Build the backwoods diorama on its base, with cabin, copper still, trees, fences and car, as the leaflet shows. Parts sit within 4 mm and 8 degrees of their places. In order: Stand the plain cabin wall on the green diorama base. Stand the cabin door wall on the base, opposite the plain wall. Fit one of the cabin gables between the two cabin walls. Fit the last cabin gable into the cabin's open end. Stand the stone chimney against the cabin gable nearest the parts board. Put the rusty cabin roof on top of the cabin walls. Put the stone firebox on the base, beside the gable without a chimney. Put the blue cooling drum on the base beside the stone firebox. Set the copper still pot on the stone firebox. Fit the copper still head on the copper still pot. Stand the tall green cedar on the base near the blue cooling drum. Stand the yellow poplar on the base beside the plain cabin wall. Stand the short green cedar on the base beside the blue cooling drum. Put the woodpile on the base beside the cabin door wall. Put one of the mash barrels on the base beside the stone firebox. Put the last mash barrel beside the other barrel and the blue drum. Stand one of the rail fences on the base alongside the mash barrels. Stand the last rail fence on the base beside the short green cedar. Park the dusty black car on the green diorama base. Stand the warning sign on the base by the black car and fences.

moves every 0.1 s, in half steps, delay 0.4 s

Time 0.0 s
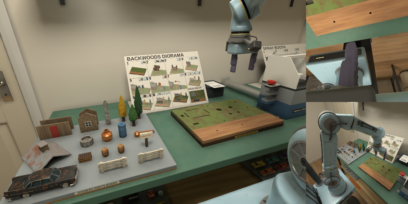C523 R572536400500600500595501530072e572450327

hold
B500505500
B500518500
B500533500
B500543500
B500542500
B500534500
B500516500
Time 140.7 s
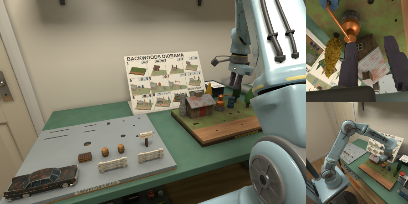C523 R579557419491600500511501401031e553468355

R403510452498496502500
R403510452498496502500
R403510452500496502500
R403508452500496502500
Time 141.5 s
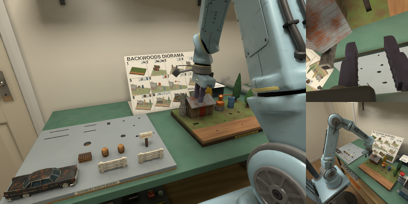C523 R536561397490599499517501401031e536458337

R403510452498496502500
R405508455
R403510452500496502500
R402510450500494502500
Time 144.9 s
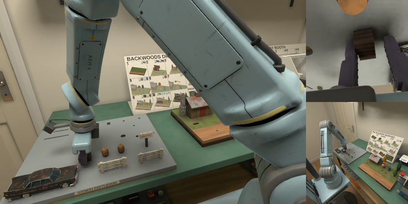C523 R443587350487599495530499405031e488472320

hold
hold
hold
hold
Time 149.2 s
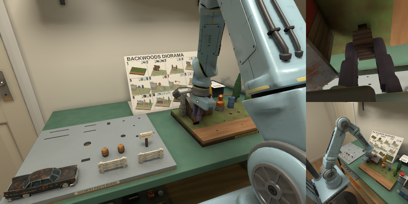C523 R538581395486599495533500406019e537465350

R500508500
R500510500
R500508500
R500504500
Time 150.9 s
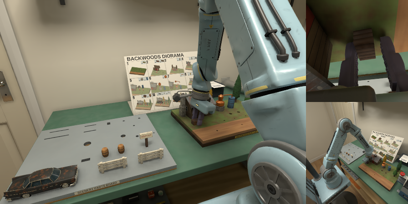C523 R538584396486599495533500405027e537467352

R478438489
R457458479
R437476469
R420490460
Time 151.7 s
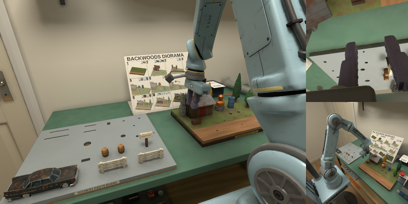C523 R529565391486599495533500405032e534457335

R409506455
R407506453500502502500
R407506453
R409508453498500502500
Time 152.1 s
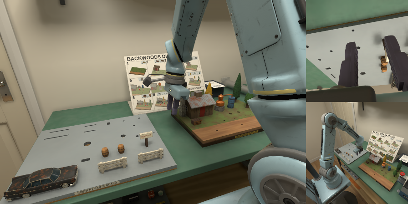C523 R509565381485599495532500405032e528456329

R411512456
R411518458500500502500
R409526455
R418534459500502502500
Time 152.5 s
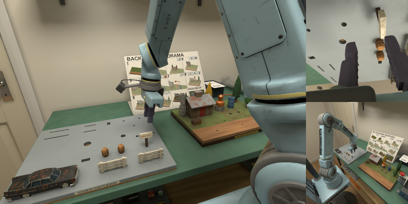C523 R489566371485599495531500405032e520456323

R431538466
R450538474
R471534484
R489524494
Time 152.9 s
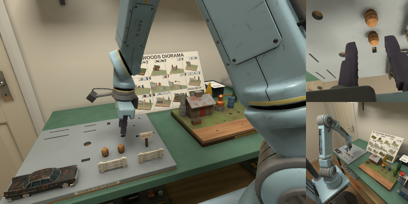C523 R469570361484599494531499405032e510459321

R496510499
hold
hold
hold
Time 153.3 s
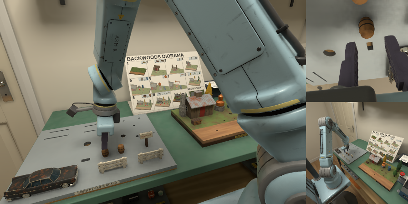C523 R457579355484599494530499405032e500464321

R500508500
R500516498
R500526498
R503530496
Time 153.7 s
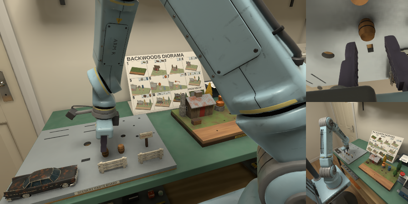C523 R457580355484598494530499405032e500465322

R503522496
R500510498
R500504500
hold
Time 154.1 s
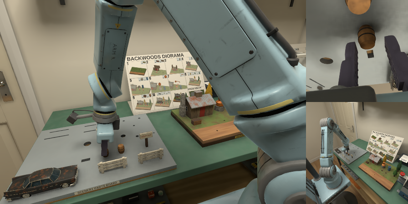C523 R457584355484598494530499405032e498466323

hold
R500500500500500500486
hold
hold
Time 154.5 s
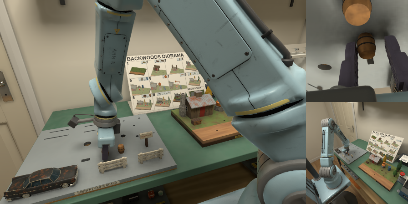C523 R457586354484598494530499405032e497468325

hold
R500500500500500500495
hold
hold
R500484500
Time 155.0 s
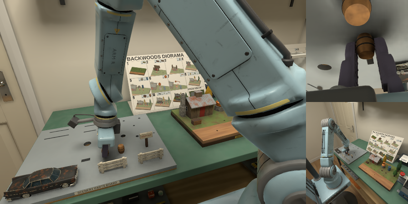C523 R457586354484598494530499405020e497468325

R502464502
R515442507
R532428515
R554430525
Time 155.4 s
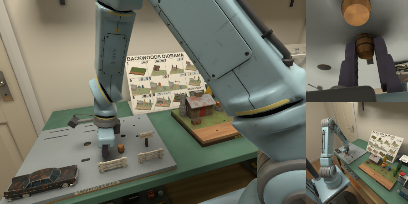C523 R457586354484598494530499405020e497468325

R572438537
R586452542
R591466543
R597480548500498500500
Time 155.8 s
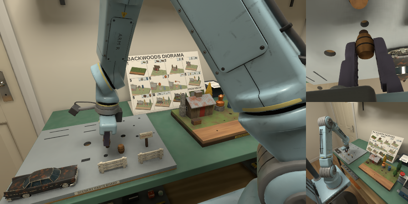C523 R461575356483598494530499405020e504462320

R598492548
R598498548
R595500545500500498500
R597500548
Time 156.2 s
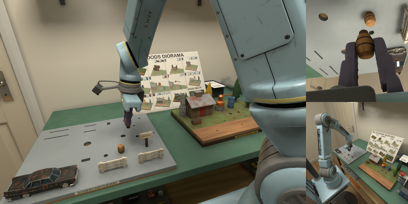C523 R478564365483598494530500405020e518455319

R598498548
R600498549
R600500549
R597500548
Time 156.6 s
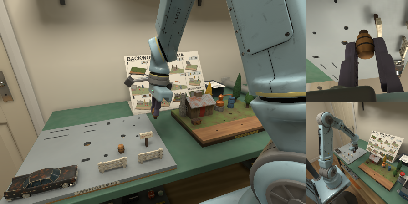C523 R500563375483598494531500405020e526454324

R597500548500498500500
R598500548
R597500548
R599500546500500498500
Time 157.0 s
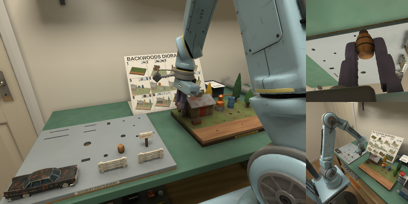C523 R522562386483598494531500405020e533455330

R600500549
R598502548
R595508547
R591524545
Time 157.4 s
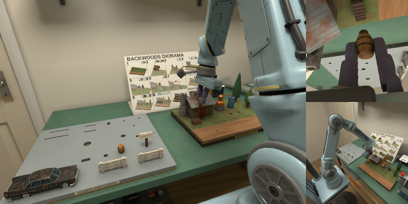C523 R543562396483598494532500405020e540458339

R584542541
R565558531
R547564522
R524556513
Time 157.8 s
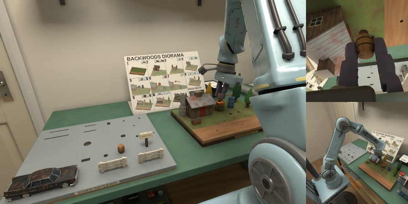C523 R565563407483598494532499405020e549464349

R507540504
R500520500
R500506500500498500500
hold
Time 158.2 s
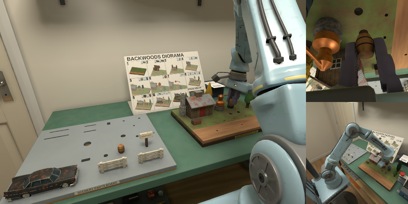C523 R580575414483598494532499405020e557474361

hold
R498504502
R498510502
R498510502
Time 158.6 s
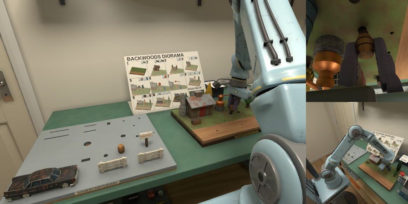C523 R581580415484598494533500406020e558477364

R500508500
hold
R500504500
R500508500
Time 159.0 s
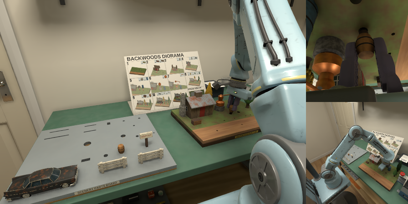C523 R581581415484598494533500406020e558477365

R500510500
R500510500
R500508500
hold
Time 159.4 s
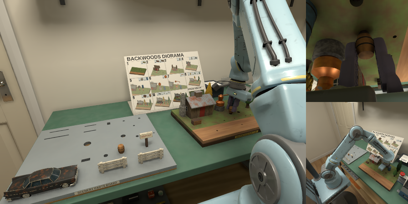C523 R581582415484598494533500406020e558478365

hold
R500504500500500500510
R500504500500500500508
hold
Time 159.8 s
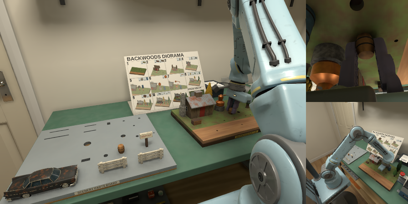C523 R580584415484598494533500406020e558479366

hold
R500498502
R499494504
R499484504
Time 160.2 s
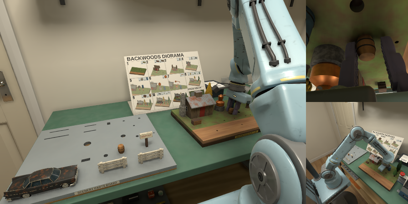C523 R581585415484598494533500406028e558479366

R500470502
R496454497500500500504
R489436494
R470430486
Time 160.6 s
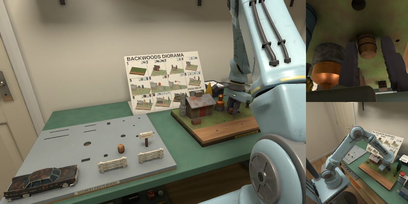C523 R580584416484598494533500406028e558479366

R444434473
R424450462500502500500
R415468456500502498500
R409486453
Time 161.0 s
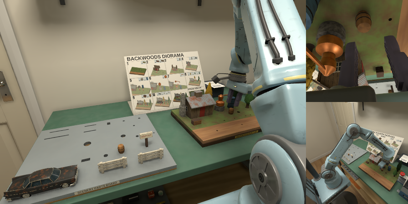C523 R579572415484598494533500406032e557474361

R403496452500500498500
R403502452
R405506453
R405506453500500498500
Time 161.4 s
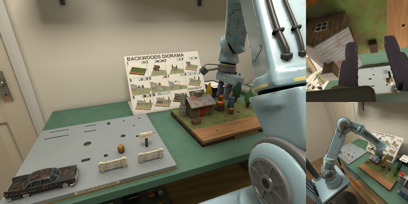C523 R562563406485599495532500405032e548464349

R402506452
R403506452
R406506451
R404504450500502498500
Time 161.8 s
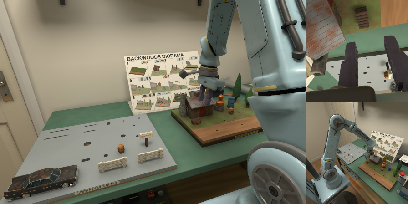C523 R541563396486599495532500405032e539458339

R404506450
R403506452
R405506453500500498500
R403504452
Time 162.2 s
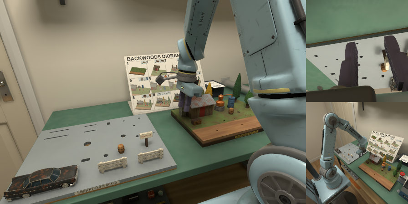C523 R520564385487599495531500405032e532456331

R403506452
R405510453500500500500
R411518456500500498500
R420532460
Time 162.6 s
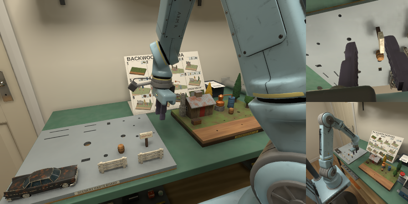C523 R499566374489599496531500405032e524455324

R431550466
R452552476
R474542487
R489528494
